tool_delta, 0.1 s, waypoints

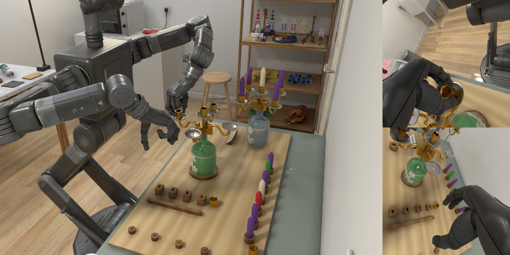R -107 517 858, 0 100 -1, 87 1 49, 64, tips 15 7 125, 24 86 126, 6 86 126, -10 41 66, -21 39 60. L -58 545 1136, 5 100 -2, 89 -3 45, 21, tips 16 -28 125, 24 -63 126, 6 -65 125, -10 -40 66, -21 -39 59. Base. Camera 1571, -1 48 88, 100 2 0

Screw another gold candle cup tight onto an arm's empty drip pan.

R500500500499500501501t500500500i500500500m500500500r500500500l500500500 L499500500500500557483t501479493i498508496m500511496r500500498l500500498 B500501500
